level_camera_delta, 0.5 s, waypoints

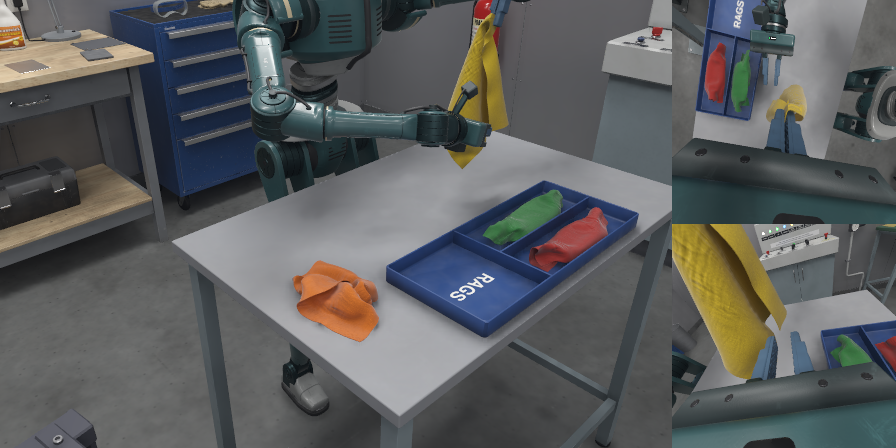R 304 479 1251, 62 30 72, 75 2 -66, 20. L 331 267 1330, -25 94 -24, -67 1 75, 2. Base. Camera 665, -1 49 87, 100 2 0

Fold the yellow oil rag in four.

R516509524500500500498 L500500500500500500498 B500500500
